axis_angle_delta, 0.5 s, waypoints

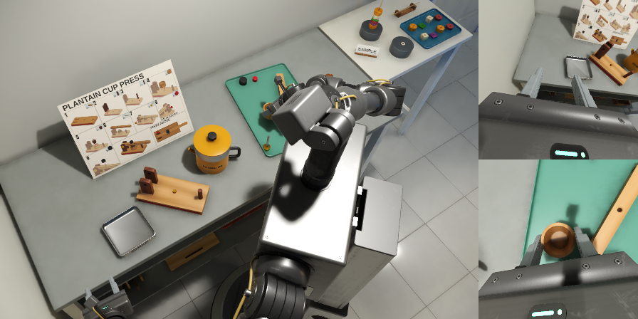R 235 -595 68, 47 -25 -85, -47 -88 0, 56. L 512 269 233, 62 -61 -50, -71 -71 -1, 54. Base. Camera 119 506 1435, 10 -52 -85, -96 -27 5

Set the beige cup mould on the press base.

right position: 4.0 1.8 10.5; rotation: 0.06 0.12 0.99 2.4; gripper: 4.7
left position: 0.0 0.0 0.0
base: 0.0 0.0 0.0
